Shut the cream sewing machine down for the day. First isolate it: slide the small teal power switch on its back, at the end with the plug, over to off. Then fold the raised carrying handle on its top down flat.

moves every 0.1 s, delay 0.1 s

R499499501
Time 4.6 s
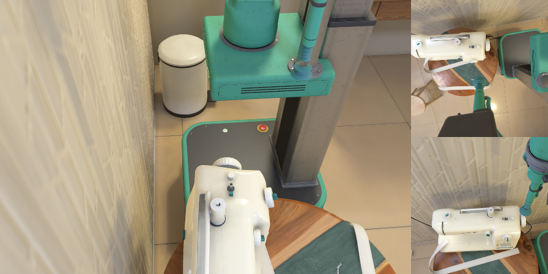C548 R536594368500600500489500599040e531518464

R491503498500494500500
R479509493500484500500
R469516489500478500500
R463521487500476500500
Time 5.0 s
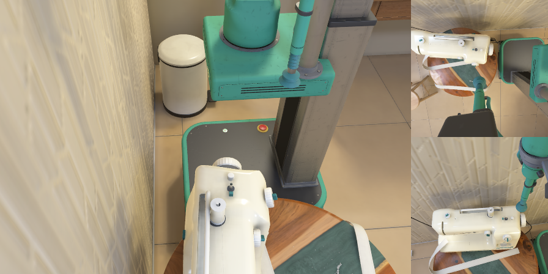C548 R528598364500600500469500595040e529519460

R460524486499476500500
R460525486499477500500
R462527487499477501500
R463530487499476501500
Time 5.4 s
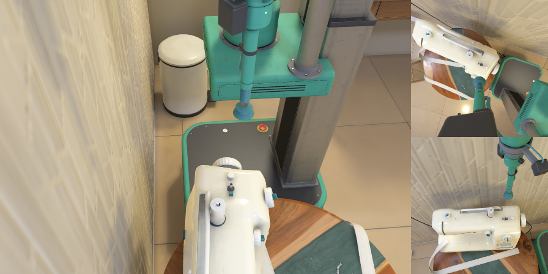C548 R511610357500600500437500578040e524523452

R465531488500476501500
R467533488500477501500
R469535489499477500500
R471537490499476500500
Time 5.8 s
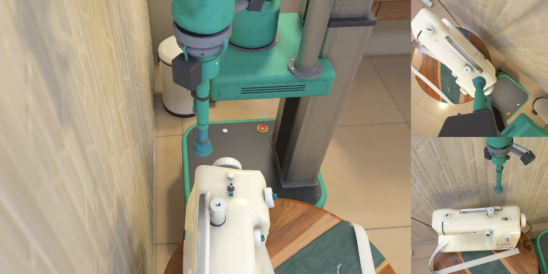C548 R496626351501600501413500550040e517528442

R474539491499476501500
R477541491499477501500
R480543493499477501500
R483545494499476501500
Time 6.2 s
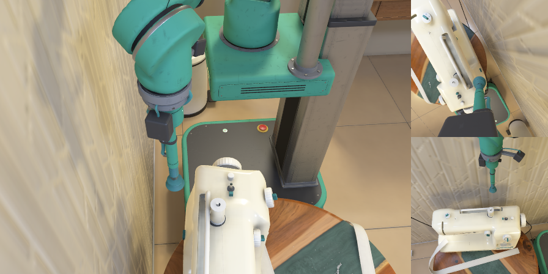C548 R486645347500600501401500515040e511536433

R487546495499483500500
R490547497499493500500
R494542498
R497533500
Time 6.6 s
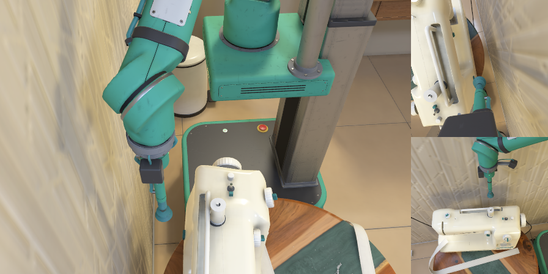C548 R481666345501600501400501499040e507544425

R499520500
R500508501
hold
hold
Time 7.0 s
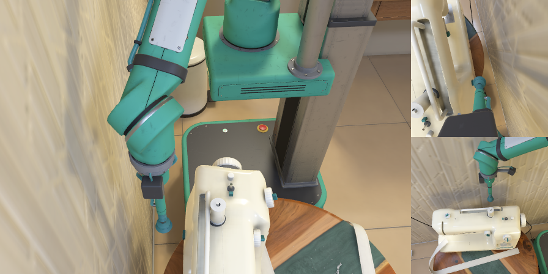C548 R481672345500600500400500500040e507546424

hold
hold
R500498501
R500497501
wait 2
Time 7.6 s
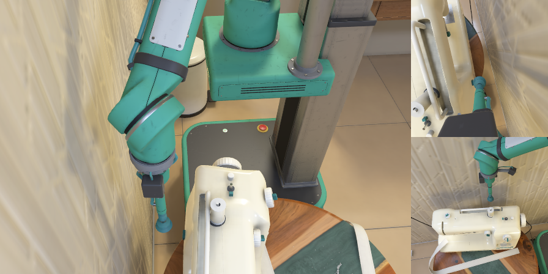C548 R481671345500600500400500500040e507546424

R500502501
R503516501
R505532501
R506542501
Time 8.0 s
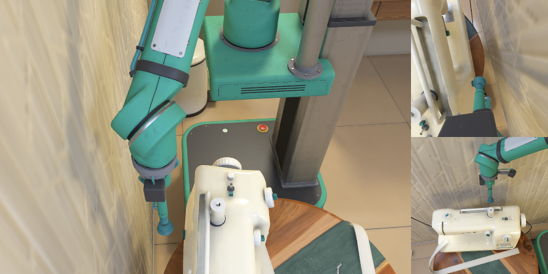C548 R482679345500600500400500500040e506549422

R506543501
R505537501499500501500
R505529501
R505519503
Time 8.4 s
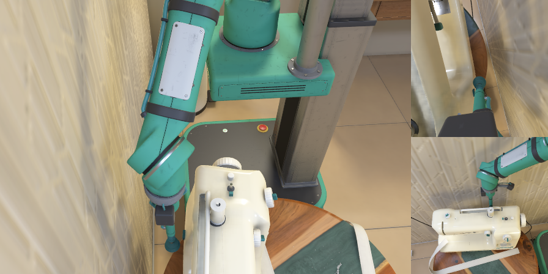C548 R484696345500600500400500500040e506557416

R505512506
R504505507
R502501508
R501499509
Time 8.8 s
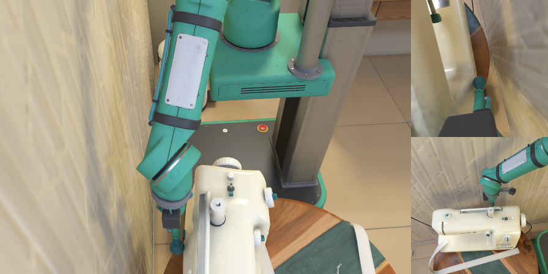C548 R486699348499600500400499500040e506558416

R501499509
R500499509
R500500510
hold
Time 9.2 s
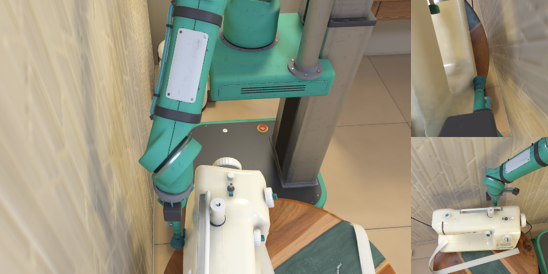C548 R486700351500600500400500500040e506556418

hold
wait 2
R497491497
R493482493
R492467490500500499500
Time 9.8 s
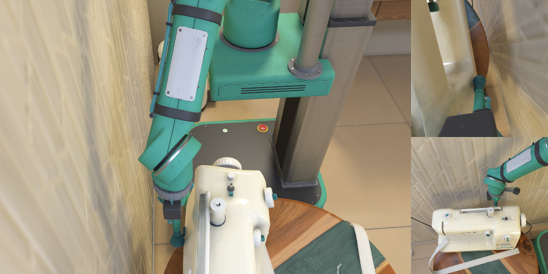C548 R485697350500600500400500500040e506555418

R494454489
R497447487
R500446486
R503447485
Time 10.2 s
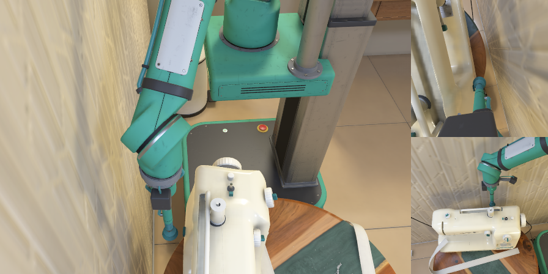C548 R483677345500600500400500500040e507547423

R507449484
R513452482
R521457480
R530471479
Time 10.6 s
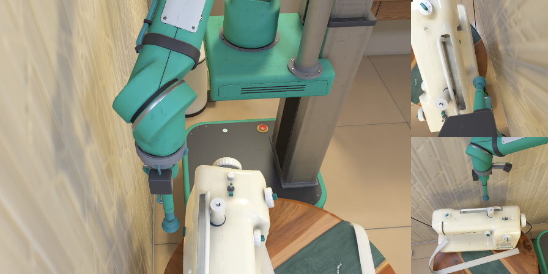C548 R488655337500600500400500500040e512544424

R534485480
R531498485
R524504490
R514504495
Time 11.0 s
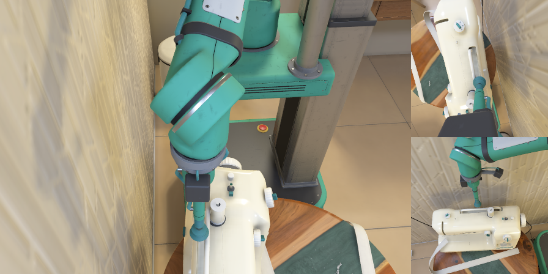C548 R501651329500600501400500500040e517547420

hold
R500499501
hold
R499500501
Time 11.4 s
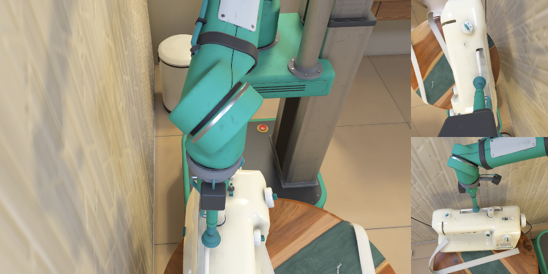C548 R504651328500600500400500500040e518547419

R498506501
R496512501
R491511501
R487506501499500500500
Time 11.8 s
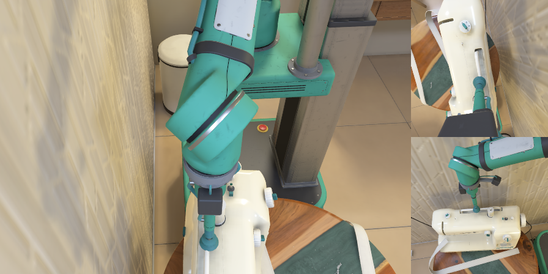C548 R502655328500600500400500500040e517548418

R485505501
R485507501
R487510501
R489511501
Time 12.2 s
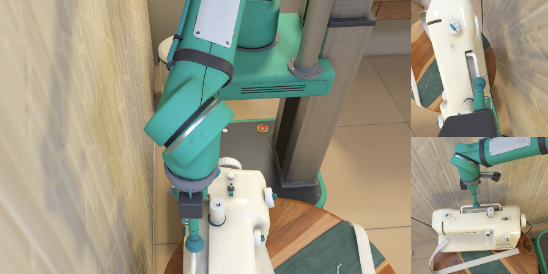C548 R495659328501600500400501500040e513550418

R492511501
R495509501
R497506501
R498504501
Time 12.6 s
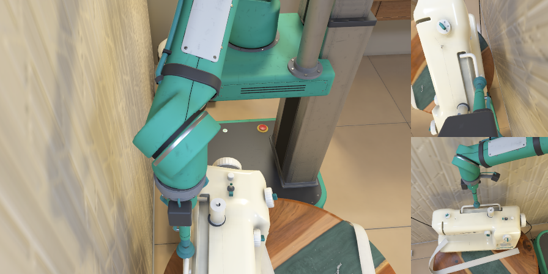C548 R493663328501600500400501500040e512552416

R499502501
R500501501
hold
hold
R499485502
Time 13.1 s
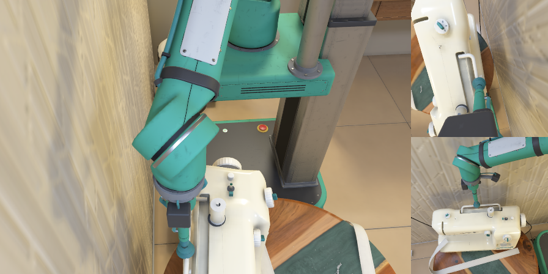C548 R492664328500600499400500500040e512552416

R498469504501500501500
R496456508
R495453512
R494454516
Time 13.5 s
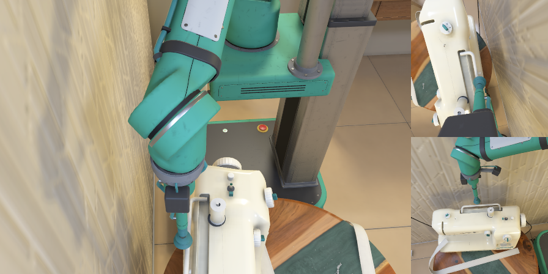C548 R491650330499600500400499500040e513545422

R495462517
R497478511
R499493504
hold
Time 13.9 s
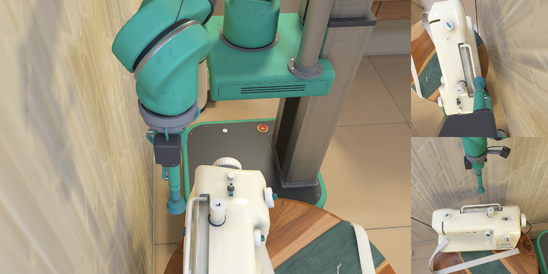C548 R489637335499600500400499500040e513540427

hold
hold
hold
hold
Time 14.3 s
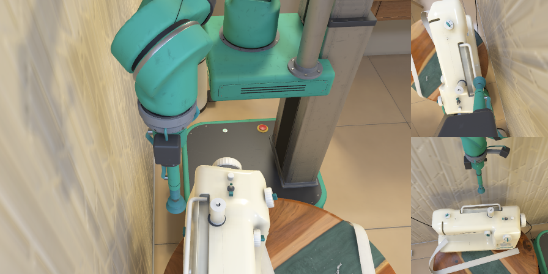C548 R489637335499600500400499500040e513540427

hold
hold
hold
hold
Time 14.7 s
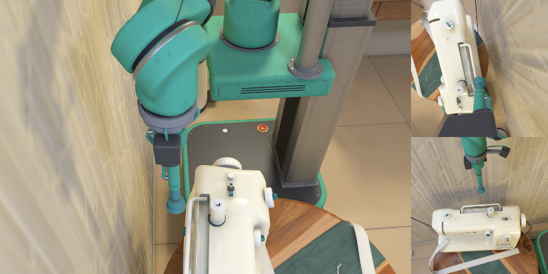C548 R489637335499600500400499500040e513540427

hold
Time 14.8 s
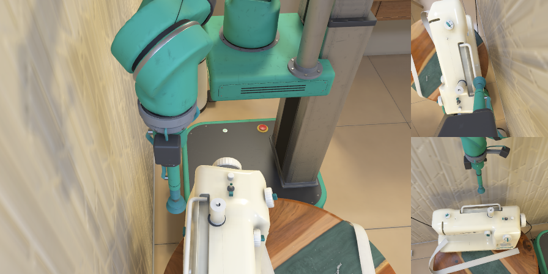C548 R489637335499600500400499500040e513540427

hold
hold
hold
hold
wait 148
done
